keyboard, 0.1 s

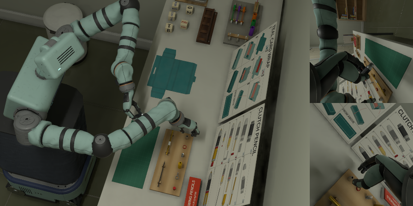R 178 1714 943, 0 100 0, 99 0 -17, 28, tips 12 19 104, 18 59 105, 4 60 105. L -30 1660 990, 63 73 -25, 34 3 94, 10, tips 13 -26 105, 18 -49 105, 4 -48 106. Base. Camera 1777, 2 84 54, 100 -2 0

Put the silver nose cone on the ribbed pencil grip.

L> r4 w1 i3 e4 l5 x10 middle 0 2 -2
